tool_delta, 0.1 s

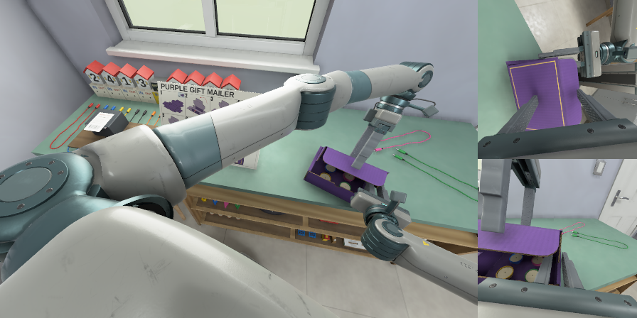R 460 553 289, 50 40 77, 83 1 -55, 22. L 384 490 345, -28 85 -44, -46 -52 -72, 100. Base. Head 31 54. Camera 1451, 0 82 58, 100 0 0

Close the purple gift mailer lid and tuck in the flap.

R492500482500500500500 L500500500500500500500 B500500500
